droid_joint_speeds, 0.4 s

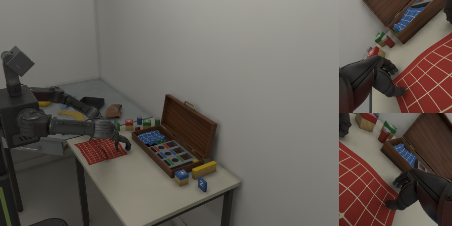R joints 84 29 -114 96 38 -57 91, 565 -90 22, 0 0 -100, 100 1 0, 43, tips 13 11 104, 18 67 106, 3 67 106, -11 68 103, -23 69 92. L joints 68 35 -92 96 33 -64 76, 569 108 22, 1 0 -100, -100 1 -1, 43, tips 13 -11 105, 18 -67 105, 3 -67 105, -10 -68 102, -23 -70 92. Torso joints 714. Base. Camera -117 -1636 1048, 50 76 -42, 84 -54 2

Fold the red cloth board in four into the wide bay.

[-0.04, -0.02, 0.00, -0.04, -0.04, 0.01, 0.03, 0.46, 0.000, 0.000, 0.000, 0.000, 0.000, 0.000, 0.000, 0.000, 0.000, 0.000, 0.000, 0.000, 0.000, 0.000, 0.000, 0.00, -0.02, -0.04, -0.05, -0.01, 0.03, 0.04, 0.46, 0.000, 0.000, 0.000, 0.000, 0.000, 0.000, 0.000, 0.000, 0.000, 0.000, 0.000, 0.000, 0.000, 0.000, 0.000, 0.000, 0.000, 0.000, 0.000]
